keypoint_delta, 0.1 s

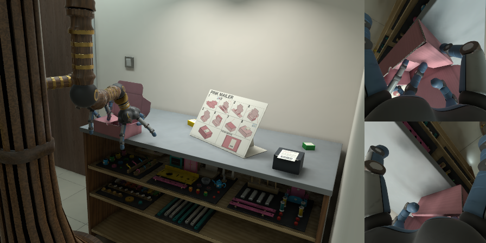R -228 600 1694, 36 91 20, -82 20 54, 195, tips 0 -117 175, 140 0 160, -2 143 159, -34 0 124. L -429 549 1811, 35 87 33, -83 13 54, 49, tips 0 62 179, 141 0 160, -2 -7 178, -33 0 132. Base. Camera 1447, 1 29 96, 100 -4 0

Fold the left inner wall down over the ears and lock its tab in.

R492516502513470490522518480t500500500i500500500m508490507r500500500 L516516491466490522475513516t500498500i500500500m509492503r500500500 B500500500
